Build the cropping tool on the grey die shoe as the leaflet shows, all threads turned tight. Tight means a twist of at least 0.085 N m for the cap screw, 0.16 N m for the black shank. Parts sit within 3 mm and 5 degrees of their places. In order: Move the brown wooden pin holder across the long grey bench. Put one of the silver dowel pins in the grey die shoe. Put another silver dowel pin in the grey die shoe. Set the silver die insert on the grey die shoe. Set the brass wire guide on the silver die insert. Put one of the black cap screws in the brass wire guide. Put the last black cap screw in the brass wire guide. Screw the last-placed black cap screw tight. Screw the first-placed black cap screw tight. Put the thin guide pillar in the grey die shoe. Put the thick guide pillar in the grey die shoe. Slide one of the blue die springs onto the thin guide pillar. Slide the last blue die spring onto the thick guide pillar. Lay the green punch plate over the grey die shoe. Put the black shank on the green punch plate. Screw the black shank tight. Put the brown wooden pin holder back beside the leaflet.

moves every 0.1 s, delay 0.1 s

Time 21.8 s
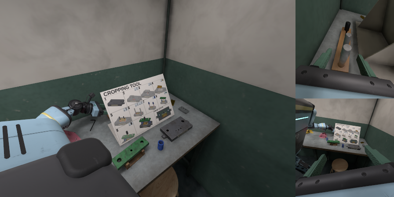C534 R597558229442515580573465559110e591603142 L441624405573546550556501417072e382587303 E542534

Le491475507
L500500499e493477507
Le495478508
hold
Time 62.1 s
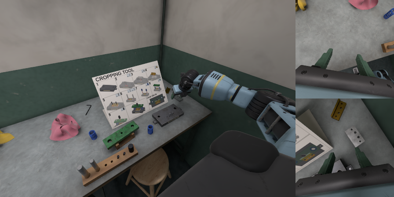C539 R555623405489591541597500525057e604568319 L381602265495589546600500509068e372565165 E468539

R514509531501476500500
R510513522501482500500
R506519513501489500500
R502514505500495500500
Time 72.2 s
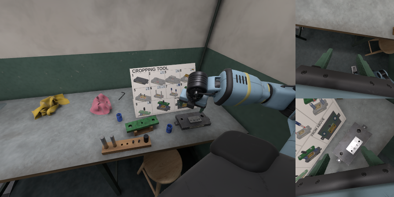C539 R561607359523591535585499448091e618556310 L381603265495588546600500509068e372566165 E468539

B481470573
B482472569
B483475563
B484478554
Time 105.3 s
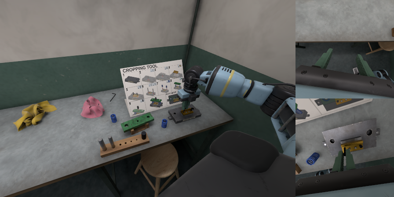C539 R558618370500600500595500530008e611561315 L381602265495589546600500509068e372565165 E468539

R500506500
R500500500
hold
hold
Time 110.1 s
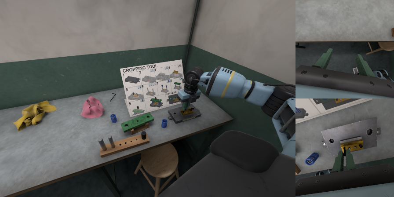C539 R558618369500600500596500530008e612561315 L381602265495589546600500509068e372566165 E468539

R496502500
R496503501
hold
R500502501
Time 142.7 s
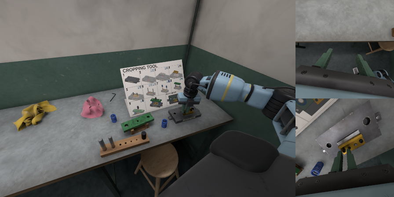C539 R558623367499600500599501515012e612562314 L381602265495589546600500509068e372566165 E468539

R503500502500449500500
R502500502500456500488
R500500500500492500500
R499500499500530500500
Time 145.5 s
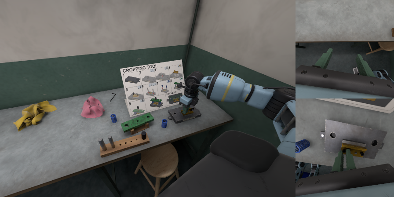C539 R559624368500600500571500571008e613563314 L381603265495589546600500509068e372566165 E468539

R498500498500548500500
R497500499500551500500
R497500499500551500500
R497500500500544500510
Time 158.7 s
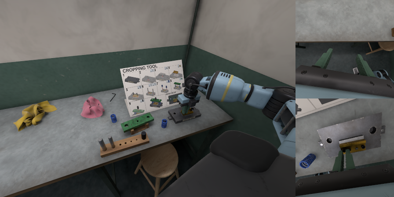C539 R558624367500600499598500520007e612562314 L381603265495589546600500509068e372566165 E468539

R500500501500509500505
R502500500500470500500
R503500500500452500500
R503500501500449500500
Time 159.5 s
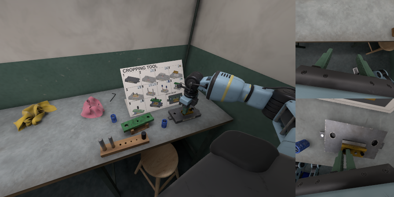C539 R559624368500600500570500572008e612563314 L381603265495589546600500509068e372566165 E468539

R498500498500548500500
R497500499500551500500e500498501
R497500499500551500500
R498500500500543500510
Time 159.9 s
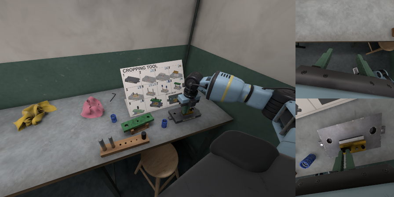C539 R558624367500600499598500520007e612563314 L381603265495589546600500509068e372566165 E468539

R500500500500508500505
R502500500500471500500
R503500500500452500500
R503501501500449500500
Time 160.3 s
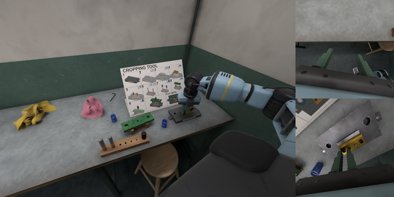C539 R558624367500600500600500505012e612562314 L381602265495589546600500509068e372565165 E468539

R502501502500449500500
R502500501500456500487
R500499500500491500500
R499499499500529500500
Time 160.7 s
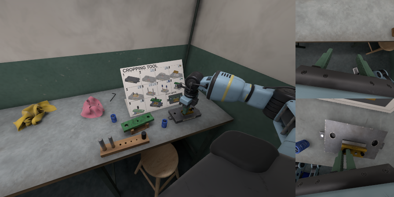C539 R559624368500600500570500572008e613562313 L381602265495589546600500509068e372565164 E468539

R498500498500548500500
R497500499500552500500
R497499499500551500500e499498501
R498499500500544500510
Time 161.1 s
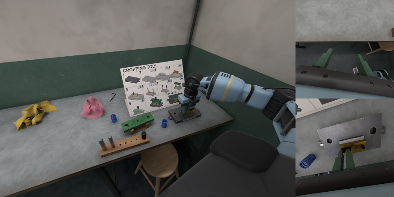C539 R558624367500600500599500511008e612563314 L381602265495589546600500509068e372565165 E468539

R500499500500509500505
R502500500500470500500
R503501500500452500500
R503501501500449500500
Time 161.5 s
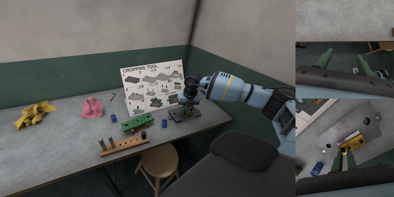C539 R558624368500600500600500506013e612563314 L381603265495589546600500509068e372566165 E468539

R503500501500449500500
R502500501500456500487
R500500500500492500500
R499500499500530500500
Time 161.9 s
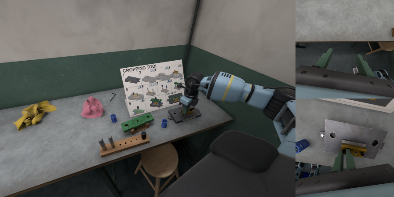C539 R559624368500600500570500571008e613562314 L381603265495589546600500509068e372566165 E468539

R498500499500547500500
R497500499500551500500
R497500500500552500500e498499502
R498500500500544500510
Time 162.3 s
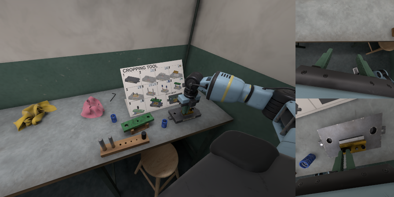C539 R558624367500600500599500510008e612563314 L381603265495589546600500509068e372566165 E468539

R500500500500508500504
R502500500500470500500
R503500500500452500500
R503500501500449500500
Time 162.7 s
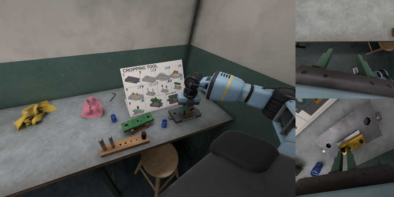C539 R558624367500600500599500515012e612562314 L381602265495589546600500509068e372566165 E468539

R502500502500449500500
R502500502500456500487
R500500500500491500500
R499500499500530500500
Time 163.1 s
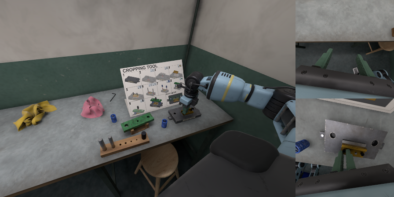C539 R559624368500600500570500572008e613562314 L381603265495589546600500509068e372566165 E468539

R498500499500548500500
R497500499500551500500
R497500500500551500500e499499501
R497500500500548500500
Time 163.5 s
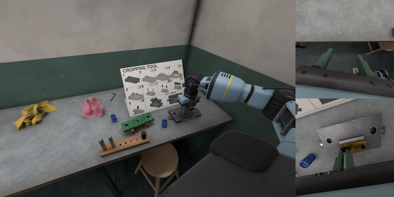C539 R558624367500600500599500511007e612563314 L381603265495589546600500509068e372565165 E468539

R498500500500530500500
R500500500500510500500
hold
hold
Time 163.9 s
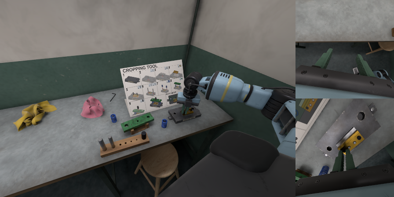C539 R557624367499600500597500475007e612563314 L381603265495589546600500509068e372566165 E468539

R501500500500479500510
R503500500500458500505
R503500501500449500500
R503501501500449500500
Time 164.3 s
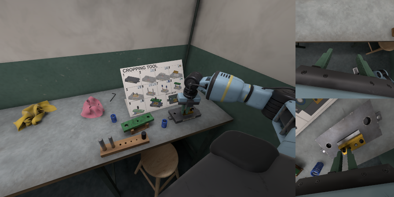C539 R558624367500600500600500506015e612563314 L381603265495589546600500509068e372566165 E468539

R502500501500449500500
R502500501500456500487
R500500500500492500500
R499500499500530500500
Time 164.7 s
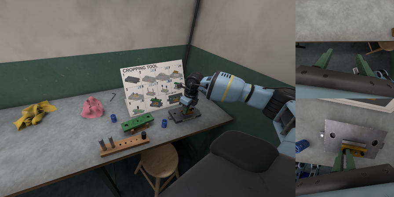C539 R559624368500600500571500570008e613563314 L381603265495589546600500509068e372566165 E468539

R498500499500547500500e499499501
R497500499500550500500
R497500500500551500500
R497500500500545500510
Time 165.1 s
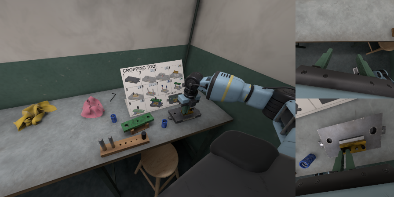C539 R558624367500600500599500511007e612563314 L381603265495589546600500509068e372566165 E468539

R500500500500509500505
R502500500500470500500
R503500500500452500500
R503500501500449500500
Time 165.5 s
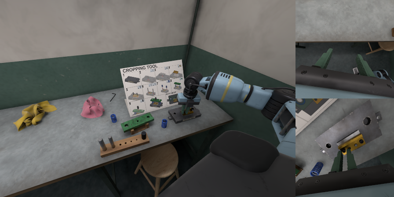C539 R558624367500600500600500506012e612563314 L381603265495589546600500509068e372566165 E468539

R502500502500449500500
R502500502500456500487
R500500500500491500500e501496500
R499500499500530500500
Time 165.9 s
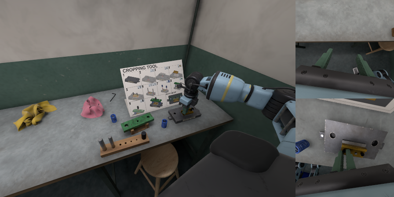C539 R559624368500600500570500572008e612562314 L381603265495589546600500509068e372566165 E468539

R498500498500548500500
R497500499500551500500
R497500499500551500500
R498500500500544500510
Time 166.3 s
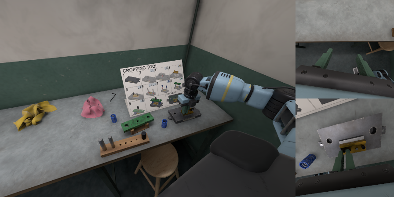C539 R558624367500600500598500520007e612563314 L381603265495589546600500509068e372566165 E468539

R500500500500508500505
R501500500500470500500
R503500500500453500500
R503500501500449500500
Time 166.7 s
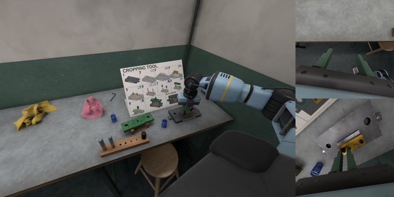C539 R558625367500600500599500515012e612563314 L381603265495589546600500509068e372566165 E468539

R503500502500449500500
R502500502500456500487
R500500500500491500500
R499500499500529500500e500497501
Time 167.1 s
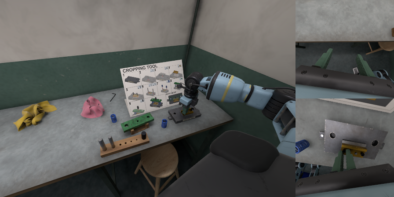C539 R559625368500600500571500570009e612563314 L381603265495589546600500509068e372566165 E468539

R498500498500548500500
R497500499500551500500
R497500499500551500500
R497500500500544500510
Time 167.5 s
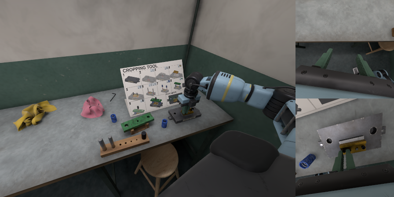C539 R558624367500600500599500511008e612563314 L381602265495589546600500509068e372565165 E468539

R500500500500509500504
R502500500500471500500
R503500500500452500500
R503500501500448500500
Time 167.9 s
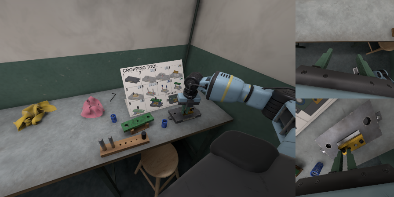C539 R558624367500600500600500505012e612563314 L381602265495589546600500509068e372565165 E468539

R503500502500449500500
R502500502500456500487
R500500500500492500500
R499500499500530500500
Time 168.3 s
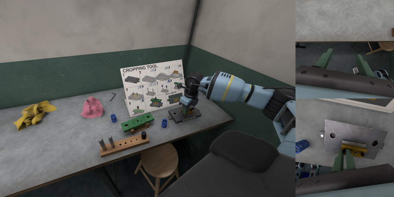C539 R559624368500600500570500572008e613563314 L381602265495589546600500509068e372565165 E468539

R498500498500548500500e499499501
R497500499500551500500
R497500499500551500500
R498500500500544500510
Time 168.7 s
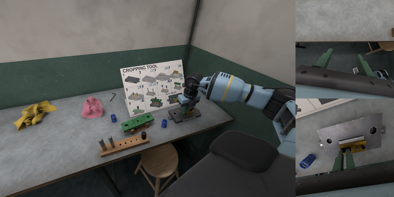C539 R558625367500600500598500520008e612563314 L381602265495589546600500509068e372566165 E468539

R500500500500508500504
R502500500500470500500
R503500500500452500500
R503500501500449500500
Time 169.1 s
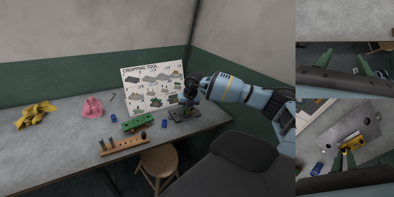C539 R558625367500600500599500515012e612563314 L381603265495589546600500509068e372566165 E468539

R502500502500449500500
R502500502500456500487e500496501
R500500500500491500500
R499500499500530500500
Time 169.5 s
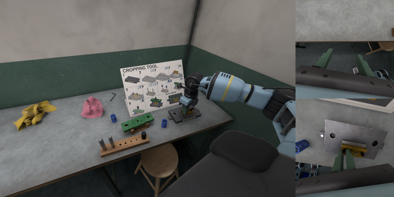C539 R559625368500600500570500572008e612562314 L381603265495589546600500509068e372566165 E468539

R498500498500548500500
R497500499500551500500
R497500499500551500500
R497500500500544500510
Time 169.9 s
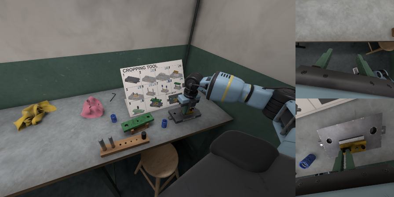C539 R558625367500600500598500520007e612563314 L381603265495589546600500509068e372566165 E468539

R500500500500508500505
R502500500500470500500
R503500500500453500500
R503500501500449500500
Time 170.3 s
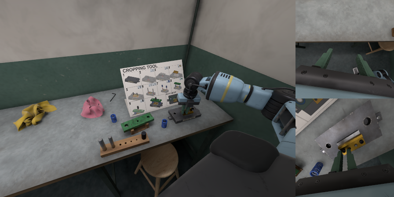C539 R558625367500600500600500506012e612563314 L381603265495589546600500509068e372566165 E468539

R503500502500449500500e501496500
R502500502500456500487
R500500500500492500500
R499500499500530500500
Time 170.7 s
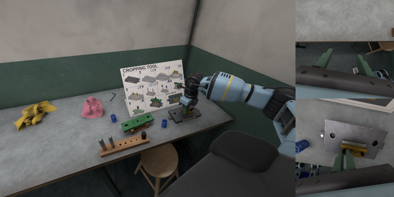C539 R559625368500600500571500571008e612562314 L381603265495589546600500509068e372566165 E468539

R498500498500547500500
R497500499500551500500
R497500499500551500500
R497500500500547500500
